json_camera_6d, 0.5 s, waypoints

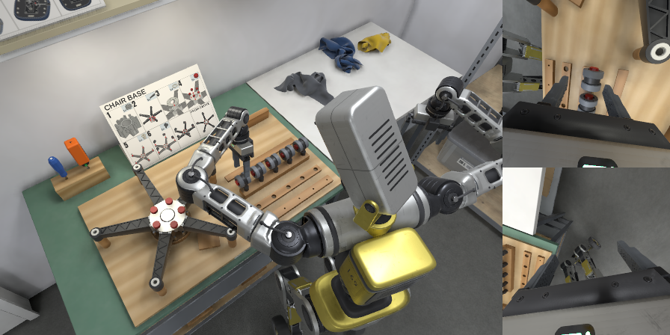R 582 -107 1137, 1 58 81, 96 23 -17, 110. L -34 5 1189, 5 81 58, -50 -49 72, 65. Base. Camera 1124, -1 -58 -81
{"right": {"position": [0.582, -0.107, 1.137], "rotation": [0.290, -0.779, 0.556, 0.957, 0.233, -0.173], "gripper": 0.110}, "left": {"position": [-0.034, 0.005, 1.189], "rotation": [-0.866, 0.324, -0.382, -0.498, -0.486, 0.718], "gripper": 0.065}, "base": [0.000, 0.000, 0.000]}

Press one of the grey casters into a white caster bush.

{"right": {"position": [0.582, -0.107, 1.137], "rotation": [0.290, -0.779, 0.556, 0.957, 0.233, -0.173], "gripper": 0.110}, "left": {"position": [-0.032, 0.008, 1.191], "rotation": [-0.829, 0.354, -0.432, -0.557, -0.461, 0.691], "gripper": 0.065}, "base": [0.000, 0.000, 0.000]}
